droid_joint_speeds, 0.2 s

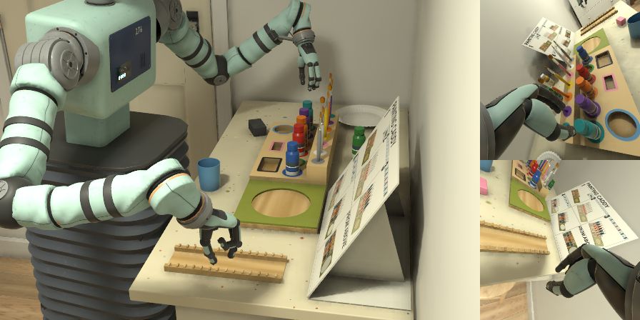R joints 16 56 -1 100 106 -88 -12, 453 -360 122, 0 0 -100, 63 77 0, 12, tips 13 22 104, 13 56 106, 5 36 62. L joints 13 40 34 103 120 -136 7, 390 445 168, -4 -1 -100, -72 70 2, 35, tips 12 -14 105, 18 -62 106, 4 -61 106. Torso joints 268. Base. Camera 843 -1239 780, -33 84 -44, 94 35 -3

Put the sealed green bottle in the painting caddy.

[0.00, 0.00, 0.00, -0.01, 0.00, 0.00, -0.01, 0.86, 0.000, 0.000, 0.000, 0.000, 0.000, 0.000, 0.000, 0.000, 0.000, 0.32, 0.73, -0.40, -0.21, 0.76, -0.02, 0.40, 0.52, 0.002, -0.005, 0.000, 0.000, 0.000, 0.000, 0.000, 0.000, 0.000, 0.000, 0.000, 0.000, 0.00]
